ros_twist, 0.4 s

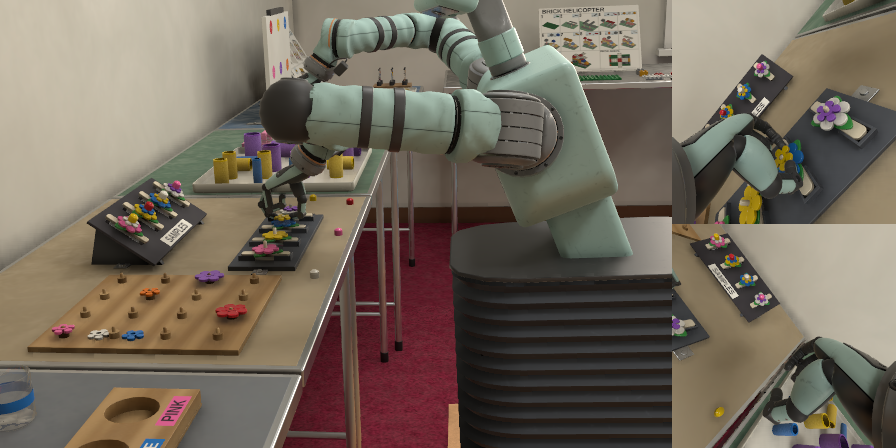R 548 -266 152, 0 0 -100, 98 18 0, 17, tips 14 18 90, 14 60 91, 6 36 62. L 531 -11 27, 3 -1 -100, -100 7 -3, 11, tips 14 -23 91, 15 -54 92, 5 -38 53. Base. Camera 206 1478 453, 15 -95 -28, -99 -14 -4

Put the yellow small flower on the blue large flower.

right_twist: {linear: {x: 0.000, y: 0.000, z: 0.000}, angular: {x: 0.00, y: 0.00, z: 0.00}}
right_gripper: {position: 0.017}
right_thumb: {thumb_x: 0.000, thumb_y: 0.000, thumb_z: 0.000}
right_index: {index_x: 0.000, index_y: 0.000, index_z: 0.000}
right_middle: {middle_x: 0.000, middle_y: 0.000, middle_z: 0.000}
left_twist: {linear: {x: -0.001, y: -0.001, z: -0.004}, angular: {x: 0.00, y: 0.00, z: 0.00}}
left_gripper: {position: 0.018}
left_thumb: {thumb_x: 0.000, thumb_y: 0.011, thumb_z: 0.001}
left_index: {index_x: 0.000, index_y: -0.010, index_z: -0.002}
left_middle: {middle_x: 0.000, middle_y: 0.000, middle_z: 0.000}
cmd_vel: {linear: {x: 0.000, y: 0.000}, angular: {z: 0.000}}
